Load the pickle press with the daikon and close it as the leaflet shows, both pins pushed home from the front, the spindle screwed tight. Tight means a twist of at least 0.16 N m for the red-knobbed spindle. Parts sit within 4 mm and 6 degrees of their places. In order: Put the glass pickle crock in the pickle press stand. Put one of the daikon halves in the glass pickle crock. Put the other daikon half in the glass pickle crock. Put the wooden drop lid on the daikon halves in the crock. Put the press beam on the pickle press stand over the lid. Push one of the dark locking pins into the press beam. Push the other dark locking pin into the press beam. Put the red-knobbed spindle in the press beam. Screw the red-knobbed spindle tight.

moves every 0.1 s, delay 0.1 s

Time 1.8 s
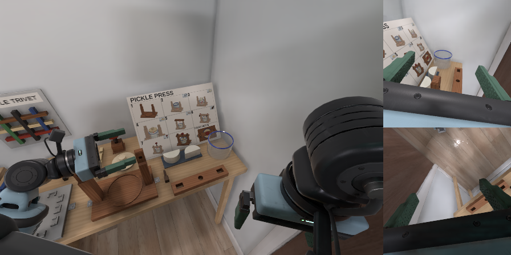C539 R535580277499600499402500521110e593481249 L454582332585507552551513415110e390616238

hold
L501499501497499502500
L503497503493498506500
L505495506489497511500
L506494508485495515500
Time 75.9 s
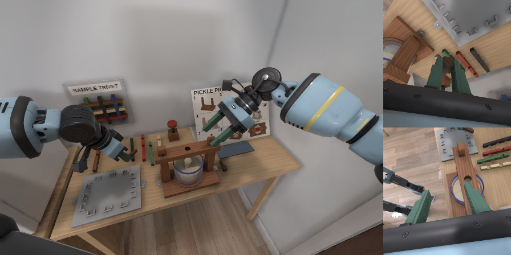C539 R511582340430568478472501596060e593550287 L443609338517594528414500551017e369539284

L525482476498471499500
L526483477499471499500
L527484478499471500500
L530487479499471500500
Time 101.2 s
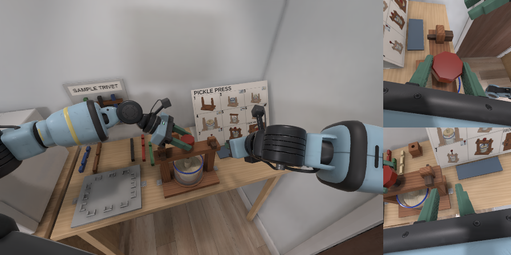C539 R532594343480570568596501528030e614548274 L499596347582557501501500400050e390562304

hold
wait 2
L500500500500500500514
hold
hold
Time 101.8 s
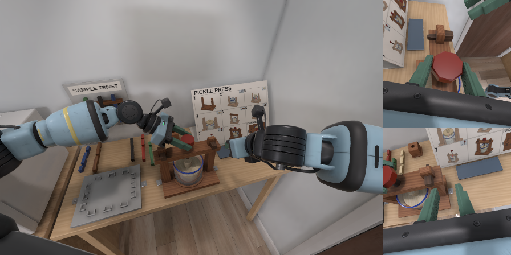C539 R532594343480570568596501528030e614548274 L499596347582557501501500400057e390562303

hold
L500501500500500503500
L500502500500500509500
L500502500500500516500
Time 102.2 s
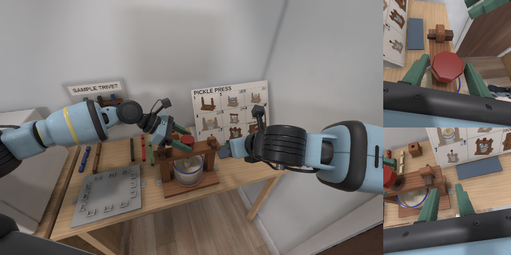C539 R532594343480570568596501528030e614548274 L499597347581559501501500400064e390562304

L500502500500500521500
L499501500500500523500
L498501500500500524500
L498500500500500524500
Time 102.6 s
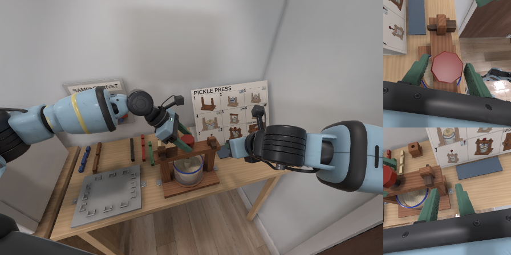C539 R532594343480570568596501528030e614548274 L498598347561579500501500400064e397553310

L498499500500500524500e531474513
L497498499500500524500
L497498499500500524500
L498499500500500522500
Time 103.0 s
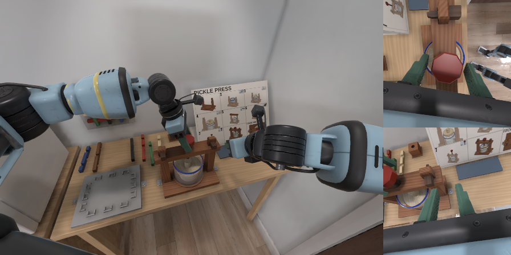C539 R532594343480570568596501528030e614548274 L497598347529596500501500400064e411542316

L498498500500500518500
L498498500500500513500
hold
L500500499500500502500
